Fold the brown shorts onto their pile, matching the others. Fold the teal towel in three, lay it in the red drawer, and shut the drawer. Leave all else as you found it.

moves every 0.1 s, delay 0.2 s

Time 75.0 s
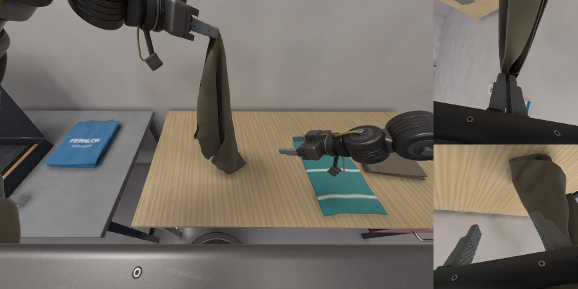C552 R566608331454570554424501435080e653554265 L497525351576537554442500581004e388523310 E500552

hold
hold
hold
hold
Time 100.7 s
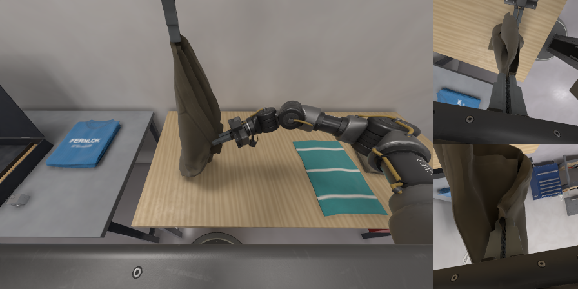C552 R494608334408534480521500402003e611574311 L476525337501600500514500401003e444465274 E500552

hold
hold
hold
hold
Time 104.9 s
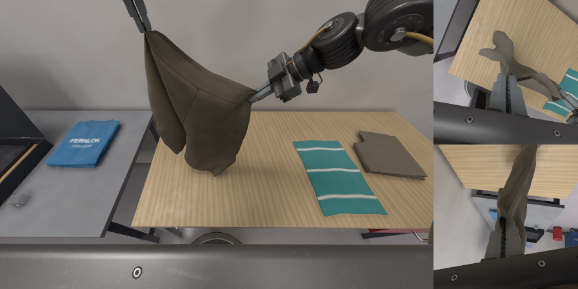C552 R526565344439576524508536407003e623522301 L460522343507597522594486532003e417467276 E500552

R506488502503503496500 L497503502502487494500
R506488502503503496500 L498502502502488494500
R507488502503503496500 L498502501502488495500
R507488502504503496500 L498502501502487495500
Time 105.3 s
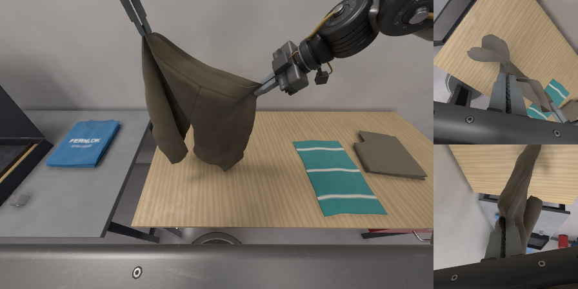C552 R529560345444578529507539408003e622517300 L459524344511596526584477549003e410470278 E500552

R507488502504502496500 L498503502501487494500
R507488502503502497500 L498503502501487494500
R505489502503503497500 L499504502502488493500e486505500
R504489502503504496500 L501505502503488492500
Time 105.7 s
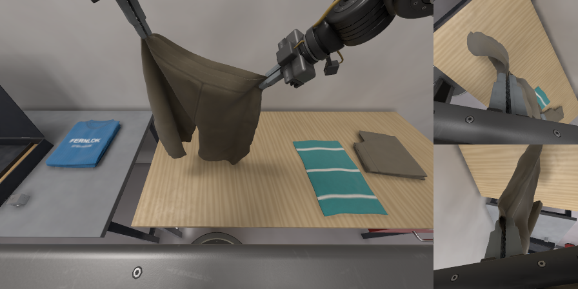C552 R532555347450579535506544410003e621513298 L458525345513594530571470564003e405472279 E500552

R504490502503503496500 L501506501503488492500
R503489502504503497500 L500507501502489492500
R504490502504503497500e496486494 L500506502502489492500
R504490502503503497500e495483492 L501506502503488492500
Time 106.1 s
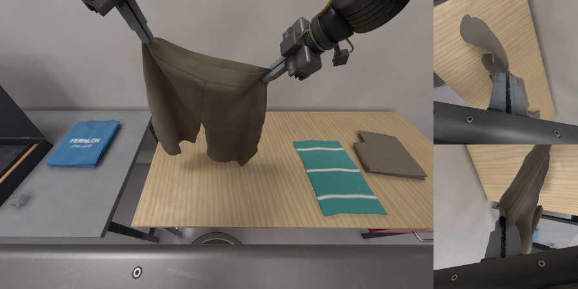C552 R534550348456580541505547412003e619508297 L458528346518591537554460574003e398476280 E500552

R504489502503503497500e495484493 L501506501503488492500
R504489502503504497500e494484493 L501506501503489491500
R504489502503504496500e494484493 L501506502502489491500
R504489502503503496500e494485492 L500506502502489492500
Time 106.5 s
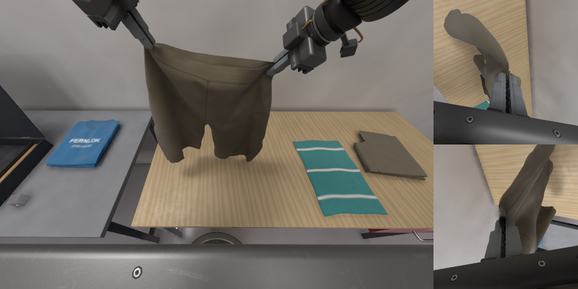C552 R535546349462580546503551414003e617501294 L459531347522587543535451580003e392480281 E500552

R504489502503503497500e495485492 L500506502502489492500
R504490502503503497500e494485492 L500506502503488492500e490510505
R504489502504503497500e493485492 L500506501503488492500e492509505
R504490502504503497500e494487492 L500506501502489492500
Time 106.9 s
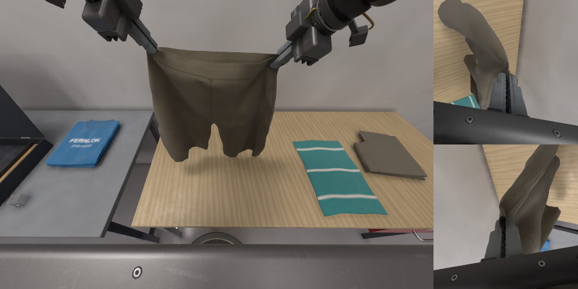C552 R537542350469580551501555416003e614494291 L459534348525583550515446583003e388484282 E500552

R503493501502502498500 L500503501501494495500
hold
hold
hold
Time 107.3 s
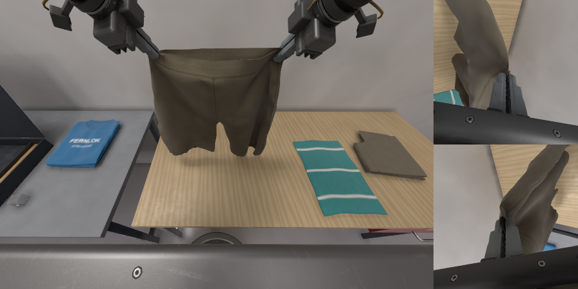C552 R538538351473579555501558418003e613491289 L459536349526579555500443582003e386486283 E500552

L500500499500499500500
hold
hold
L500499500
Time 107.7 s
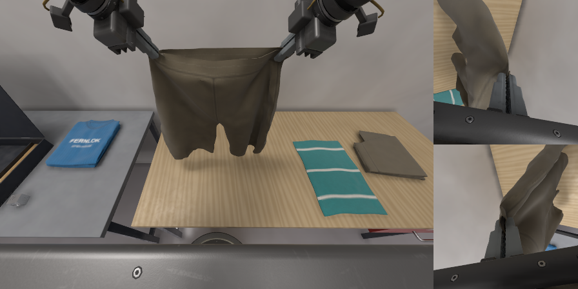C552 R538539351473579555501557418003e612491289 L459536349525579555499443582003e386485283 E500552

hold
hold
hold
hold
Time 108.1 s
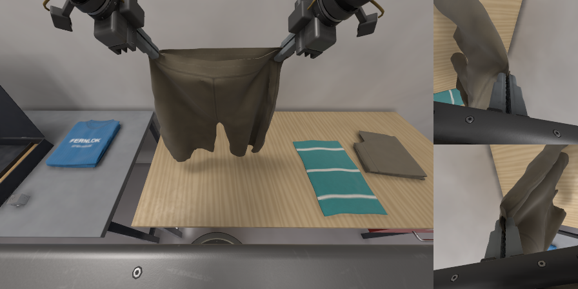C552 R538539351473579555501557418003e613491289 L459536349525579555499443582003e386485283 E500552

hold
hold
hold
hold
